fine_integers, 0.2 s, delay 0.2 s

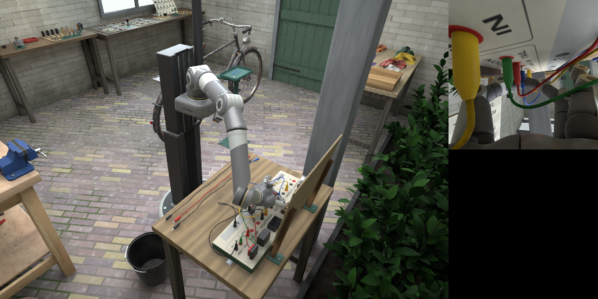R 663 -218 65, 23 82 -53, -92 36 15, 4, tips 0 -16 158, 30 95 176, 0 12 162, -30 95 176. Base. Camera 973 -1177 1039, -43 68 -59, 84 54 1
66286,-21801,6506,-11959,19084,8359,416,0,-1586,15793,3034,9461,17641,0,1160,16207,-3034,9483,17631,0,0,0

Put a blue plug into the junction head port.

66185,-21676,5864,-11926,19093,8414,0,0,-155,14949,3034,9366,17635,0,-1349,14400,-3034,9385,17630,14,-1,2
